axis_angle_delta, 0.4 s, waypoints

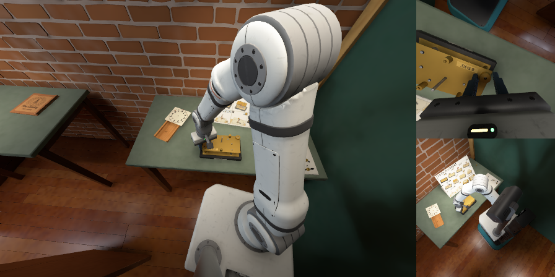R 338 285 87, 0 0 -100, -62 78 0, 34. Base. Camera -8 169 708, 53 15 -83, 27 -96 0

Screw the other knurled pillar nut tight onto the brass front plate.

position: 0.0 0.0 -0.1; rotation: 0.00 0.00 1.00 56.7
